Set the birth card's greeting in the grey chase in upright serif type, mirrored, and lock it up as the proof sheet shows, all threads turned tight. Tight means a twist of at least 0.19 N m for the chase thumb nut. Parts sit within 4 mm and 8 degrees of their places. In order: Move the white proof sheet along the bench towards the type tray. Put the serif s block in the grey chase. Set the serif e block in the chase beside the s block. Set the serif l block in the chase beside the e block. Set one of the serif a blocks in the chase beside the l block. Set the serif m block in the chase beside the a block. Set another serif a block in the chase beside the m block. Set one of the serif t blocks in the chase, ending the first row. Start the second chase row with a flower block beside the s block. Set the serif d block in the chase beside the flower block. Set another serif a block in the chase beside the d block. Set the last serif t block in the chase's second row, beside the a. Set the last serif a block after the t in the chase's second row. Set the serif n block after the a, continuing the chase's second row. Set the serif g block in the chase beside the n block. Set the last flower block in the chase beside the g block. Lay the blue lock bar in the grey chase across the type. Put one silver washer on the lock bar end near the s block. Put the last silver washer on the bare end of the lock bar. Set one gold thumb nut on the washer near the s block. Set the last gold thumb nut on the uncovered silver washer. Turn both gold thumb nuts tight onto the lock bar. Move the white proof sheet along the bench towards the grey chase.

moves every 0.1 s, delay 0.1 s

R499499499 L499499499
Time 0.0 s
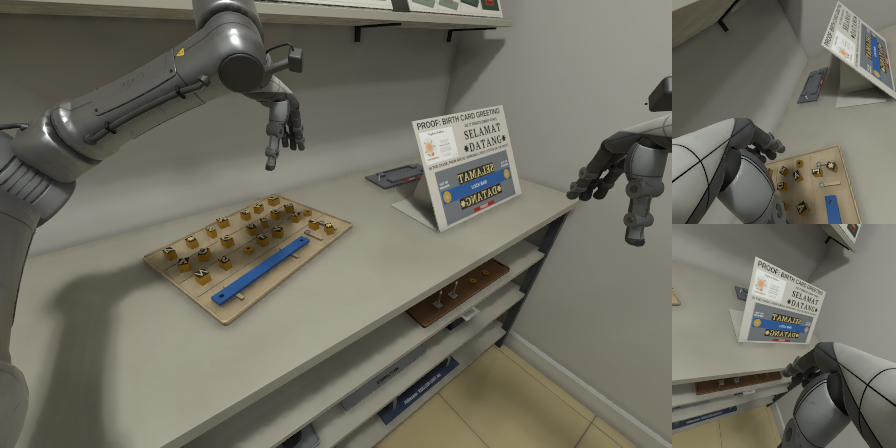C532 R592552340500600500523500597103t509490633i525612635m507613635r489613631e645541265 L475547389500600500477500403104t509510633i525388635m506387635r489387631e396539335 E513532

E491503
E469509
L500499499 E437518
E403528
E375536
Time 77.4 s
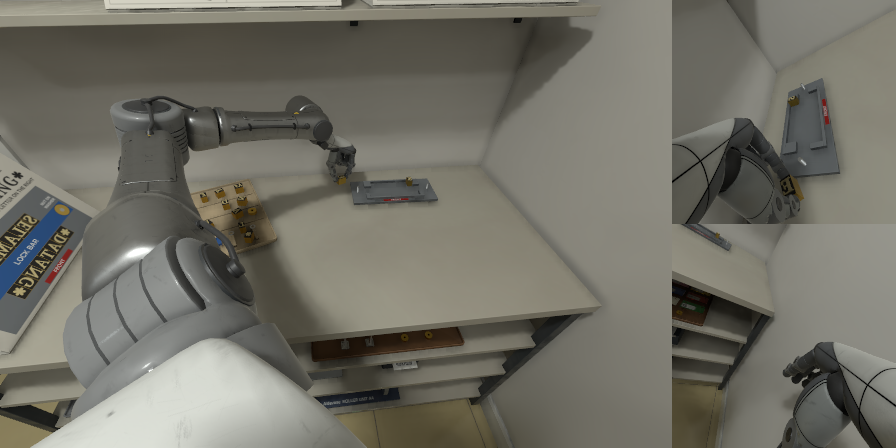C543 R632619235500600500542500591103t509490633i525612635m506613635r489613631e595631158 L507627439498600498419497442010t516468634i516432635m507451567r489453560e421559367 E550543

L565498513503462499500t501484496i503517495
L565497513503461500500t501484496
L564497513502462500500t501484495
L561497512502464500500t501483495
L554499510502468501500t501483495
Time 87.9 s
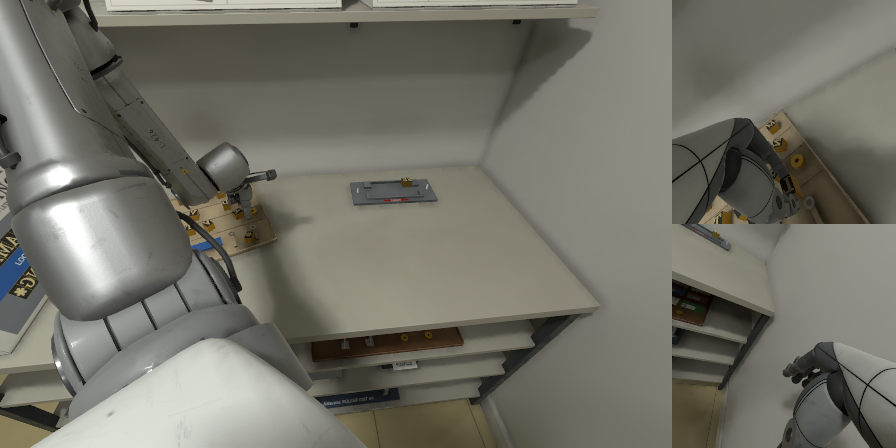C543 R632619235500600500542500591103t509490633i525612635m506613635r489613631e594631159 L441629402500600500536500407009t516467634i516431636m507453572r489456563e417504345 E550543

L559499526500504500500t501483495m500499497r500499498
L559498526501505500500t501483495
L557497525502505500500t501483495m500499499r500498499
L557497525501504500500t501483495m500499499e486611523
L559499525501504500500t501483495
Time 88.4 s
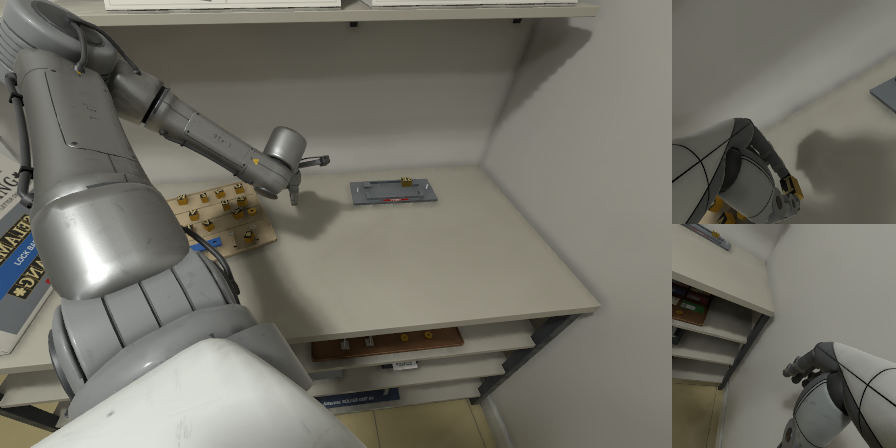C543 R632619235500600500542500591103t509490633i525612635m506613635r489613631e594631158 L471628416500600500529500404009t516467634i517432635m507452568r489454561e409533355 E550543

L563499525501505499500t501483495
L563498525501505499500t501483495
L561497525502505500500t501482495
L560497524502505500500t501482495
L560497525502505500500t501482495
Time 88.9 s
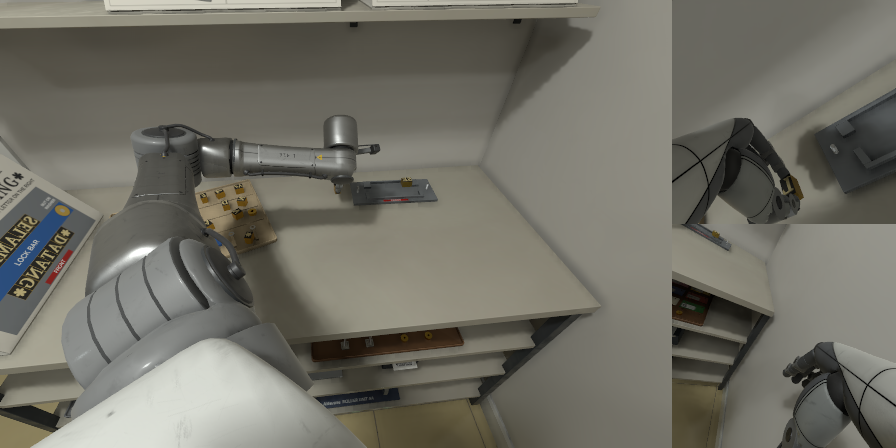C543 R632620235500600500542500591103t509490633i525612635m506613635r489613631e594631158 L503628429500600498521498402010t516467634i517432635m507451567r489453560e426572368 E550543

L560497526502505499500t501482495e562518515
L560497526503505499500t501482495e563512512
L559496525503504499500t501482495e564508508
L556497523503504499500t501482495e563504505
L549497521503504500500t501482495
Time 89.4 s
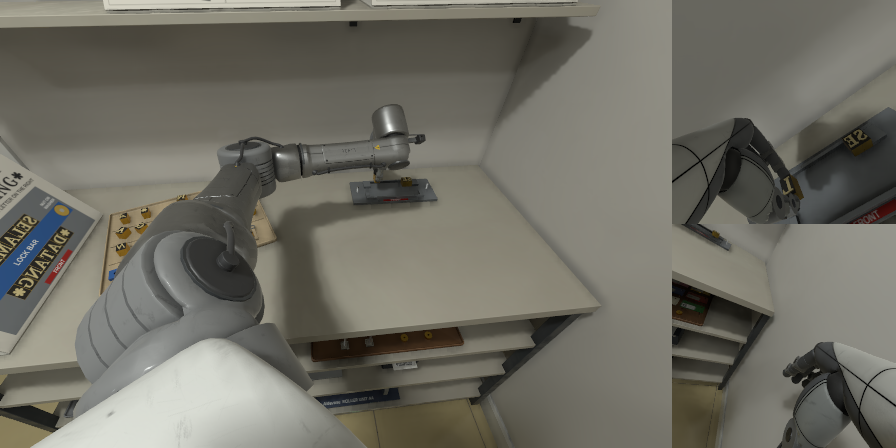C543 R631619235500600500542500591103t509490633i525612635m506613635r489613631e594631158 L534628443500600498512498401010t516467634i517432635m507451567r489453560e458581375 E550543

L536501516503503500500t501482494
L522507510t501482494
L510509505502501499500t501482494
L503504503t501483495
Lt501483495
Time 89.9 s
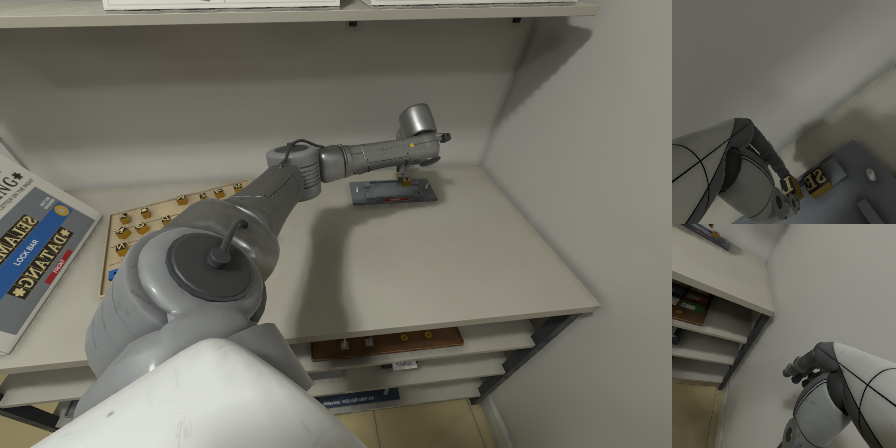C543 R631619235500600500542500591103t509490633i525612635m506613635r489613631e594631158 L551631450500600499508499400010t516467634i517431635m507451567r489453560e478583374 E550543

Lt501483495
Lt501483495
Lt501483495
L499499499t501483495
L499505498t501483495
L499511498t501483495
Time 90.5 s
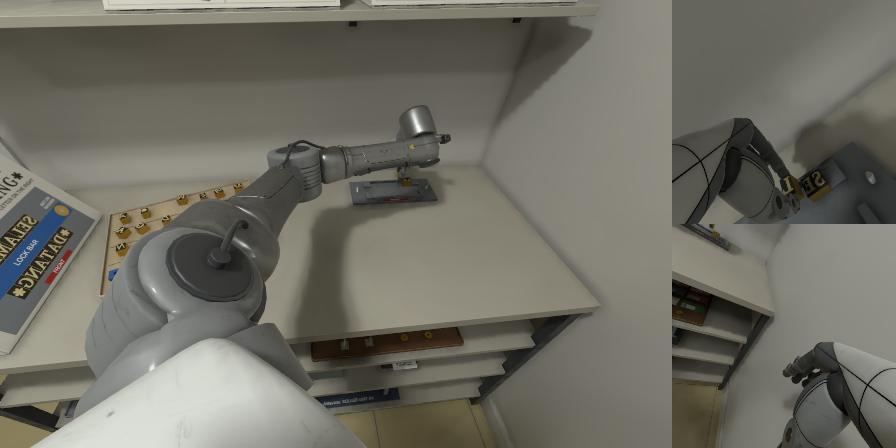C543 R631619235500600500542500591103t509490633i525612635m506613635r489613631e594631158 L551631450500600500508500400010t516467634i517431635m507451567r489453560e478583374 E550543

L499513498500499500500t501483495
L499511499t501483495
L501507500t501483495
L502503501t501483495
L502501501t501483495
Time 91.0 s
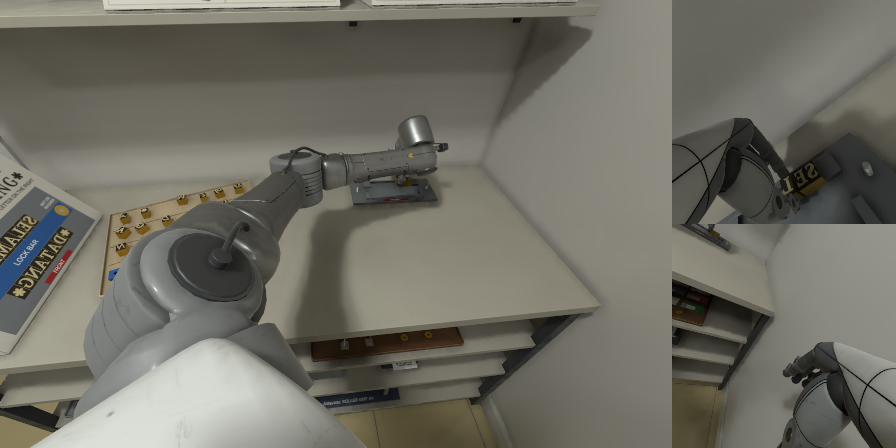C543 R631619235500600500542500591103t509490633i525612635m506613635r489613631e594631158 L551637450500600500509500400010t516467634i517431635m507451567r489453560e479586373 E550543

Lt501483495
L500499500t501482494i502516495
Lt501482494
Lt501482494
Lt502482495
Lt501486496i502512496
Lt500495499i500504499
Lt500501500i500499500
hold
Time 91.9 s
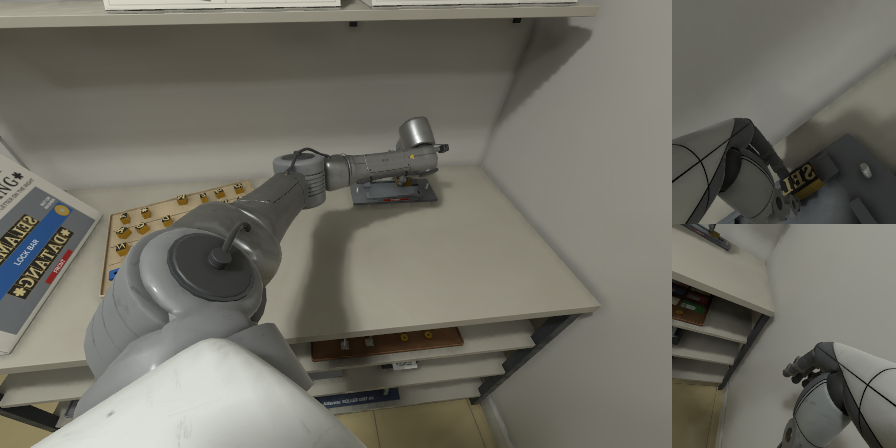C543 R631619235500600500542500591103t509490633i525612635m506613635r489613631e594631158 L552638451500600500509500400011t515469634i516431635m507451567r489453560e480586373 E550543

Li500499500
Lt500500499i500499500
L499499499t500502500i500497500
Lt499504500i500496500
Li500497500
Lt500502500m500501504r500502503
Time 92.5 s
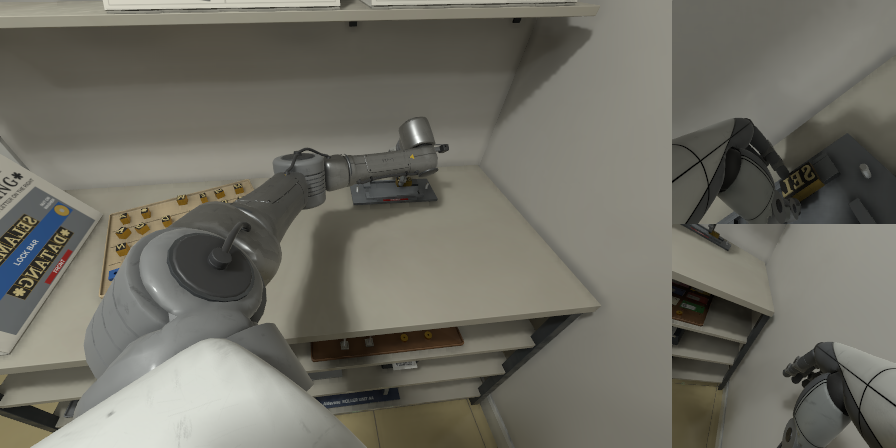C543 R631619235500600500542500591103t509490633i525612635m506613635r489613631e594631158 L552638451500600500509500400016t515472634i516428635m507451567r489453560e480586373 E550543

Lm500501506r500501505
Lt500499500i500499500m500500506r500501506
Lm500500504r500501506
Lr500501505
L499497499m500500502r500502504
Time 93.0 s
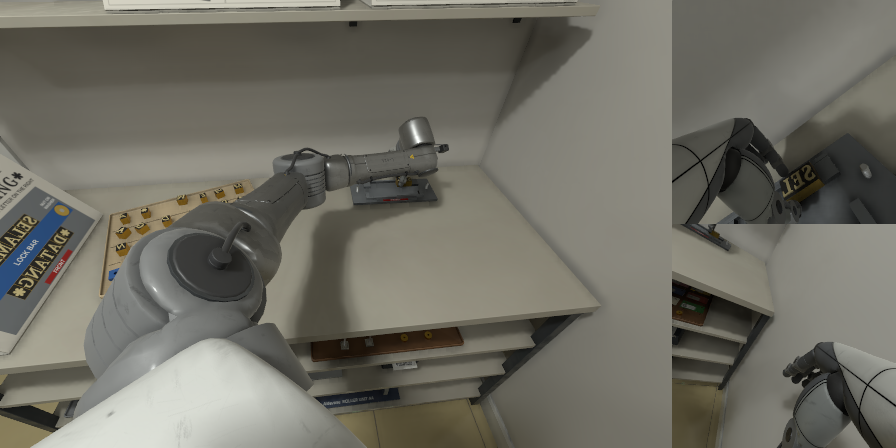C543 R631619235500600500542500591103t509490633i525612635m506613635r489613631e594631158 L552638451500600500509500400018t515473634i516425635m507452574r489455567e480586373 E550543

L499493499m500500502
L500487499m500500502
L500482499m500500502
L499480498m500500502
L499483499m500500502
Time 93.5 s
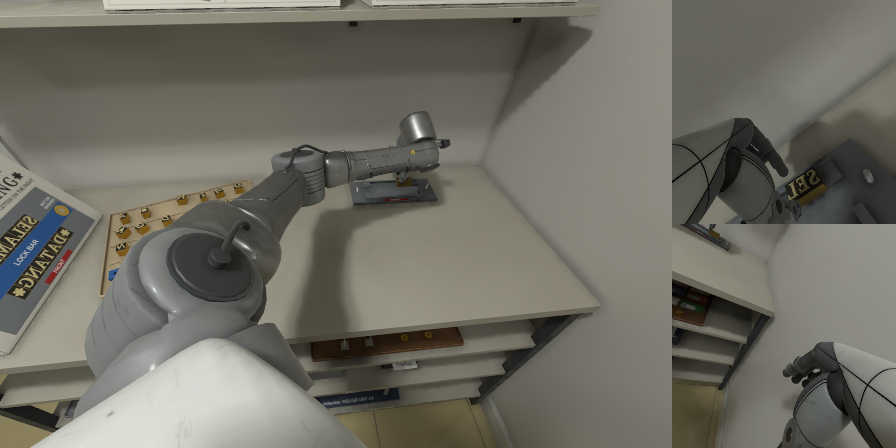C543 R631619235500600500542500591103t509490633i525612635m506613635r489613631e594631158 L552634451500600500508500400018t515473634i516425635m507453577r489457571e480584373 E550543

L499488499m500500502
L500493499m500500502
hold
hold
L499499499
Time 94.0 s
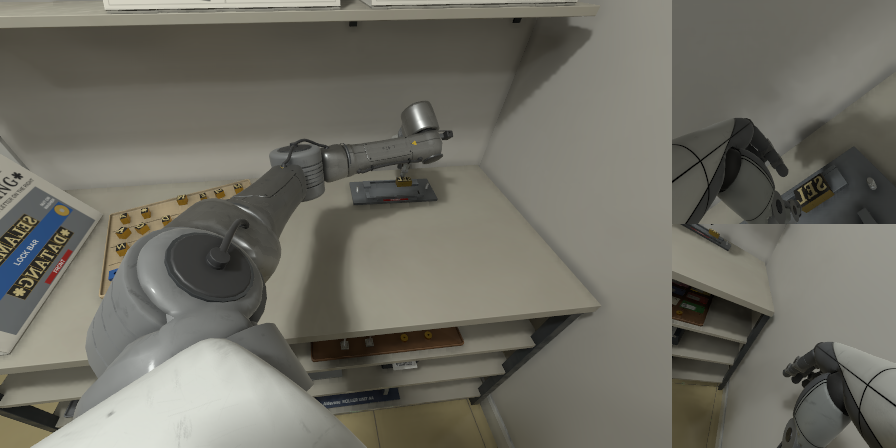C543 R631619235500600500542500591103t509490633i525612635m506613635r489613631e594631158 L552629451500600500509500400018t515473634i516425635m507453580r489457571e479582374 E550543

hold
Le506507497
Le510517493
Le514523490
Le516523489
Le518521488
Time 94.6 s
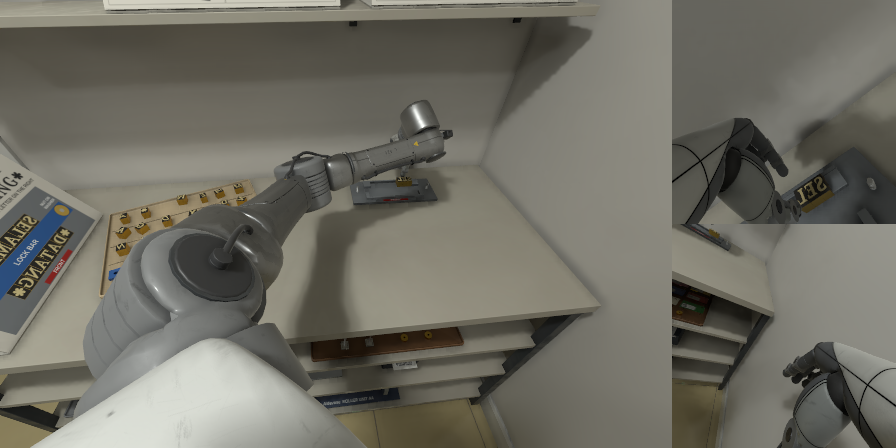C543 R631619235500600500542500591103t509490633i525612635m506613635r489613631e594631158 L552628451500600500508500400018t515473634i516425635m507453580r489457571e482588372 E550543

Le518519488
hold
hold
hold
hold
L490495496
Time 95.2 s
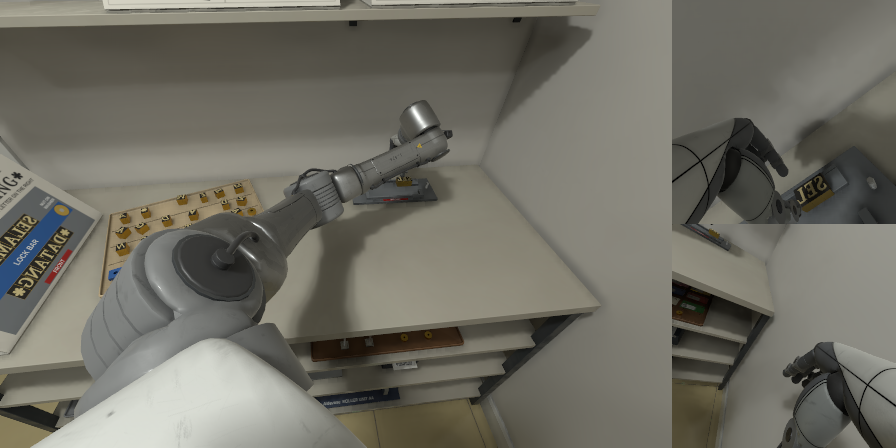C543 R631619235500600500542500591103t509490633i525612635m506613635r489613631e594631158 L552628451500600500508500400018t515473634i516425635m507453580r489457571e487595368 E550543

L479493493500501500500
L465495489
L454498487500502500500
L444500484500502500500
L438500482499502500500
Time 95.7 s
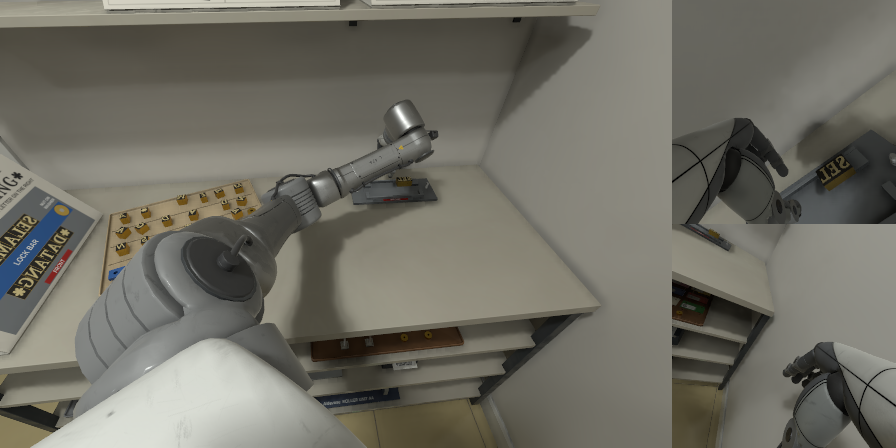C543 R631619235500600500542500591103t509490633i525612635m506613635r489613631e594631158 L539627447500600501507501400018t515473634i516425635m507453580r489457571e472600368 E550543

L436500481499502500500
L436500481499502500500
L436500480499502501500
L436500480499502501500
L436500480499503501500
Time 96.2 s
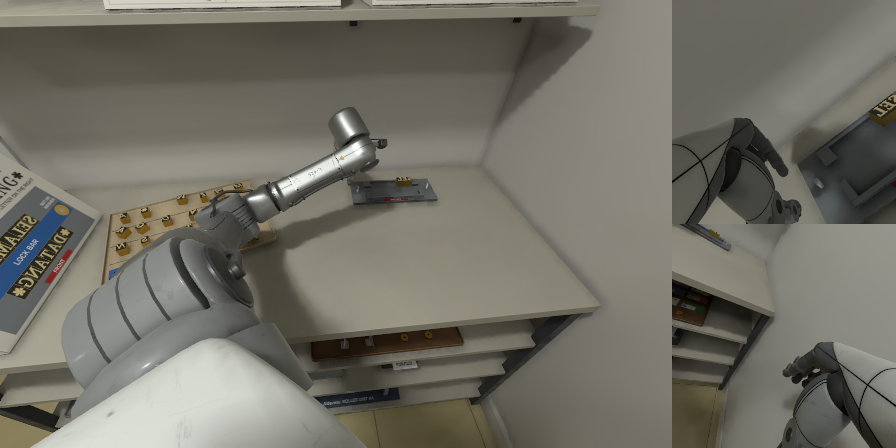C543 R631619235500600500542500591103t509490633i525612635m506613635r489613631e594631158 L506627438501600501503501400018t515473634i516425635m507453580r489457571e439605361 E550543

L436500481
L436500481499502500500
L436500480499502500500
L436500480499502501500
L437499480499502501500
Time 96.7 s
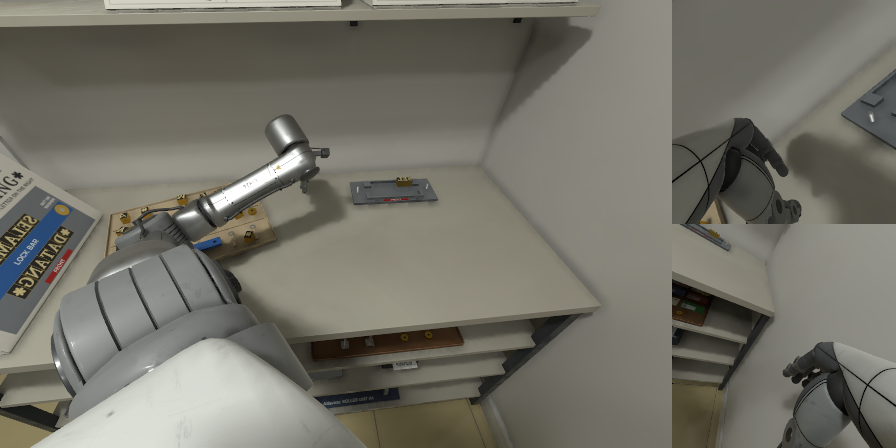C543 R632619235500600500542500591103t509490633i525612635m506613635r489613631e594631158 L473628428501600501499501400018t515473634i516425635m507453580r489457571e410605344 E550543

L437499481499502501500
L436500481500502501500e464493458
L437500480500502500500
L437499480500502500500
L437500481500502501500
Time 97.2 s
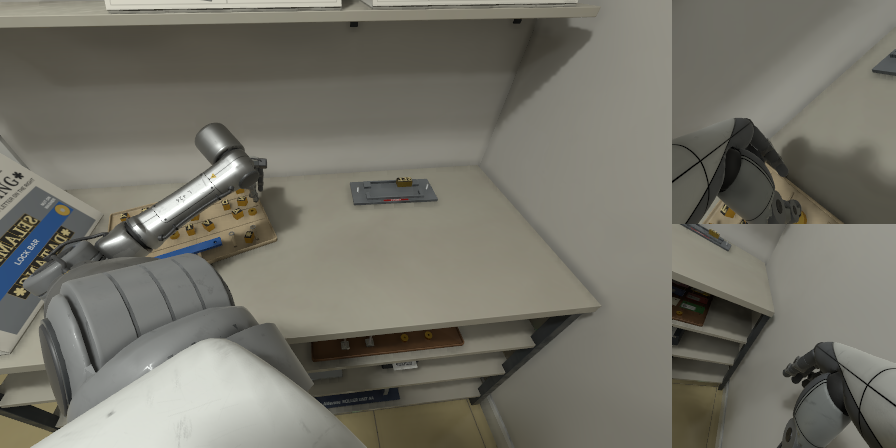C543 R632619235500600500542500591103t509490633i525612635m506613635r489613631e595631159 L440628418501600501494501400018t515473634i516425635m507453580r489457571e389603322 E550543

L437500481500502501500
L438500481499502501500
L437499480499502500500
L437499480500502500500
L437499480500502500500
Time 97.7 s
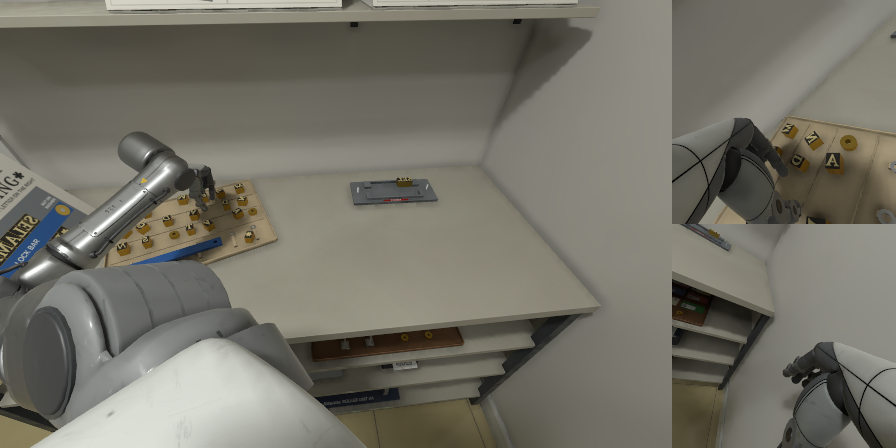C543 R632619235500600500542500591103t509490633i525612635m506613635r489613631e595631159 L406628409501600500490500401018t515473634i516425635m507453580r489457571e378598301 E550543

L438500481500502501500
L438500481500502501500
L438499481e499502485
L439499481500502500500e500503490
L446503483500502500500e498497493
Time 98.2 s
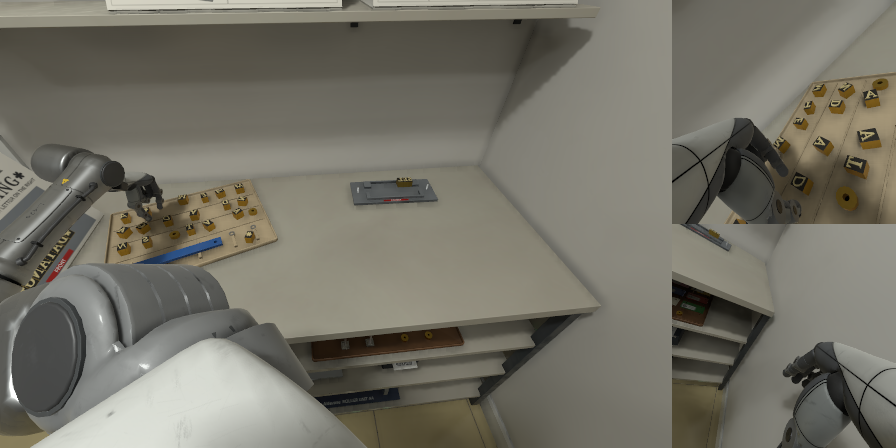C543 R632619235500600500542500591103t509490633i525612635m506613635r489613631e595631159 L373628399500600500486500401018t515473634i516425635m507453580r489457571e374594289 E550543

L455505486e497494496
L471510491500501501500
L486514495
L496511498
hold
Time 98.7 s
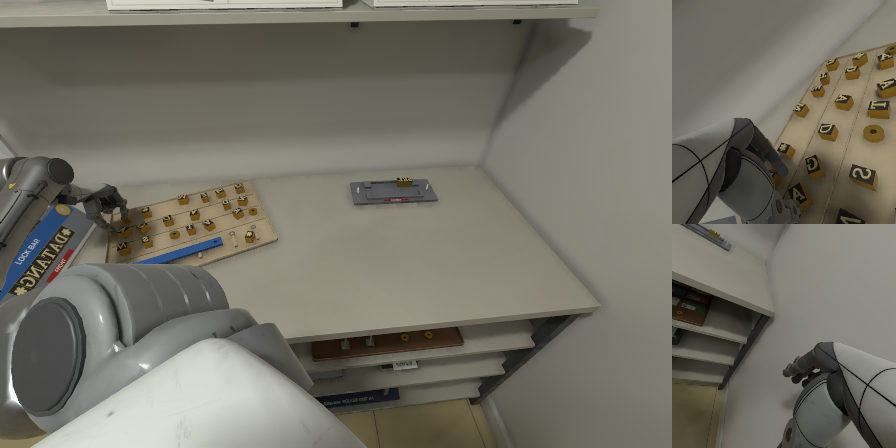C543 R632619235500600500542500591103t509490633i525612635m506613635r489613631e595631159 L353633393501600500483501401018t515473634i516425635m507453580r489457571e374593287 E550543

hold
hold
hold
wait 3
L501503500
L501508500
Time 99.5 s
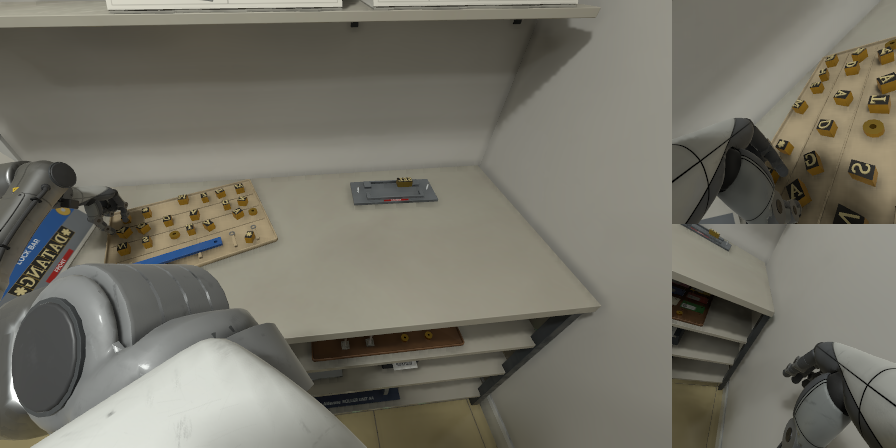C543 R632619235500600500542500591103t509490633i525612635m506613635r489613631e595631159 L353634393500600500483500401018t515473634i516425635m507453580r489457571e374594287 E550543

L500511500
L500510500
L500506499
L500503499
hold
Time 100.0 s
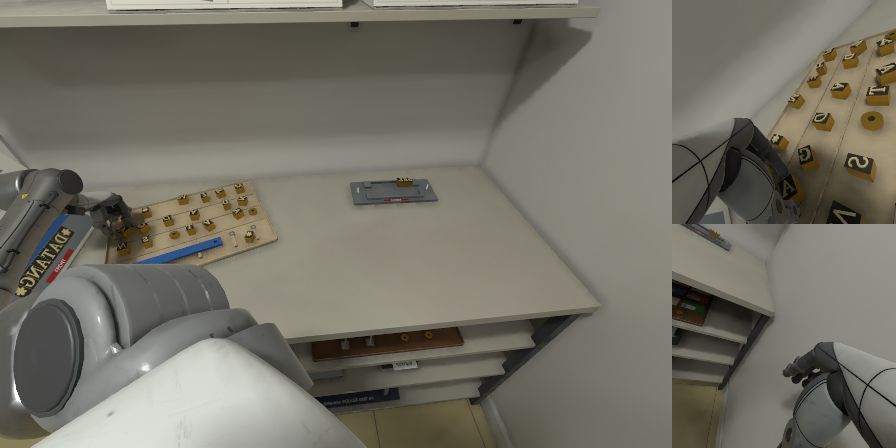C543 R632619235500600500542500591103t509490633i525612635m506613635r489613631e595631159 L353640393500600500483500401018t515473634i516425635m507453580r489457571e375596287 E550543

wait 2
Lt501496500i500503500
Lt501495500i500504500
Lt501495500i500505500
Lt501496500i500505500
Lt500501500i500505500
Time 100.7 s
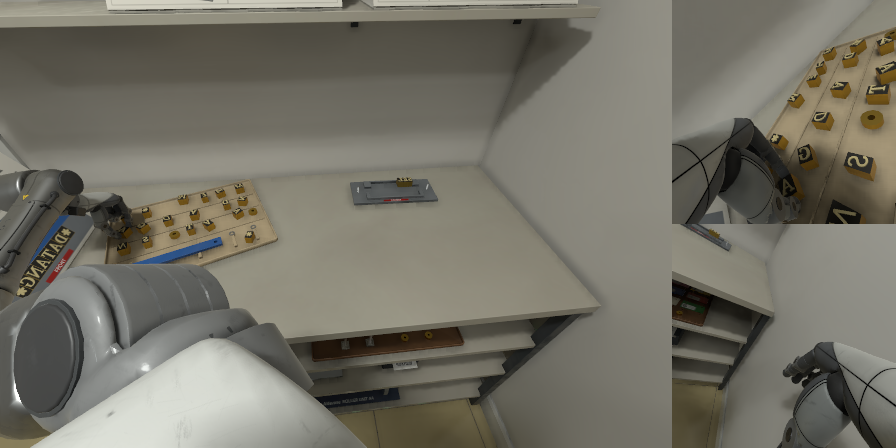C543 R632619235500600500542500591103t509490633i525612635m506613635r489613631e595631159 L353640394500600500483500401012t515469634i517429635m507453580r489457571e375596287 E550543

Lt500496499i500503499
Lt501490497i501509497m500500498r500499498
Lt501482495i502514495m500500496r500500497
L501493499t502482495i503515495r500500497
L501482499t501483495m500500497r500500497
L509473501t501483495i502515495m500500497r500500497
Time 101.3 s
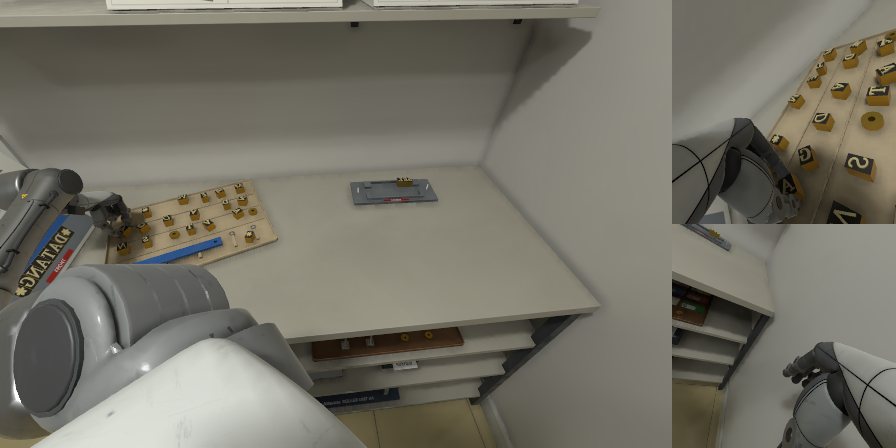C543 R632619235500600500542500591103t509490633i525612635m506613635r489613631e595631159 L353638394500600500483500401009t516467634i517431635m507453576r489457568e375596287 E550543

L522470505500499500500t501483495m500500497r500500497
L538477510500498500500t501483495m500500497r500499497
L553488515500498500500t501483495m500500497r500499497
L561496518500498500500t501483495m500500497r500499497
L563498518500498499500t501483495m500500497
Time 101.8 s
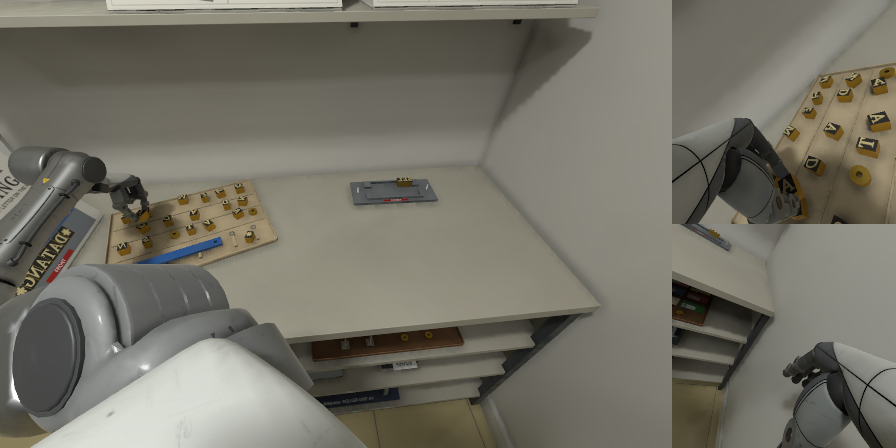C543 R632619235500600500542500591103t509490633i525612635m506613635r489613631e595631159 L371628399499600500486500401009t516467634i516431635m507452571r489456563e374594288 E550543

L564498518500498499500t501483495m500499497r500499498
L563498518500498500500t501483495
L563498517500498499500t501483495r500498499
L563498517501498499500t501483495
L563498517t501483495
